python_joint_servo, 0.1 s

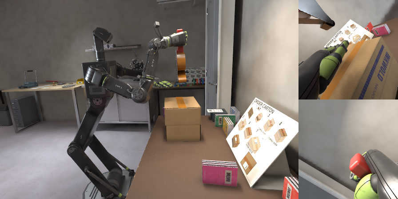R joints 63 18 -11 105 36 -59 101, 596 -125 647, 45 88 18, 88 -47 6, 62, tips 15 -36 106, 21 41 65, 5 40 65, -9 35 63, -21 41 66. L joints 71 39 -77 126 38 -52 47, 440 -23 264, 25 -30 -92, -61 69 -39, 28, tips 55 -104 75, 26 -141 100, 5 -153 102, -17 -145 97, -40 -123 85. Torso joints 466. Base. Camera 425 -1283 528, -6 97 -23, 100 4 -7
right.servo_j([1.098, 0.316, -0.189, 1.836, 0.620, -1.038, 1.767])
right.gripper.move(0.062)
right.move_thumb(0.015, -0.036, 0.106)
right.move_index(0.021, 0.041, 0.065)
right.move_middle(0.005, 0.040, 0.065)
right.move_ring(-0.009, 0.035, 0.063)
right.move_little(-0.021, 0.041, 0.066)
left.servo_j([1.240, 0.677, -1.352, 2.196, 0.668, -0.904, 0.828])
left.gripper.move(0.028)
left.move_thumb(0.055, -0.104, 0.075)
left.move_index(0.026, -0.141, 0.100)
left.move_middle(0.005, -0.153, 0.102)
left.move_ring(-0.017, -0.145, 0.097)
left.move_little(-0.040, -0.123, 0.085)
torso.move(0.466)
base.move(0.000, 0.000, 0.000)

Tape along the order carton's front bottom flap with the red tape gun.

right.servo_j([1.007, 0.339, -0.114, 1.868, 0.645, -0.998, 1.825])
right.gripper.move(0.065)
right.move_index(0.022, 0.044, 0.061)
right.move_middle(0.005, 0.043, 0.061)
right.move_ring(-0.010, 0.038, 0.058)
right.move_little(-0.019, 0.042, 0.064)
left.servo_j([1.151, 0.576, -1.384, 2.149, 0.511, -0.928, 0.872])
left.move_thumb(0.056, -0.104, 0.075)
left.move_index(0.026, -0.144, 0.096)
left.move_ring(-0.017, -0.145, 0.098)
left.move_little(-0.040, -0.122, 0.086)
torso.move(0.465)
